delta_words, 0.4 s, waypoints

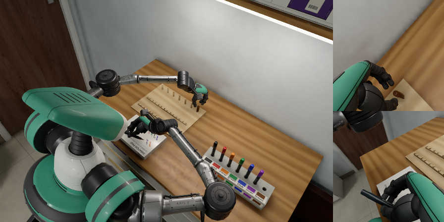R -148 878 642, -73 65 -21, -11 19 98, 8, tips 15 34 124, 24 57 125, 7 57 124, -10 43 56, -22 41 51. L 177 899 848, -1 100 0, -84 -1 -54, 25, tips 15 -27 125, 23 -66 126, 7 -67 125, -10 -40 66, -21 -39 60. Base. Camera 970, 1 75 66, 100 -2 0

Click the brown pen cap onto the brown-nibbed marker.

R down 21 near 2 tipaway 0 close 8t502514495i499494498m500494498r500500500l500500500 L down 25 near 1 close 3t500497500i500502500m500502500r500500501l500500500 B500500500
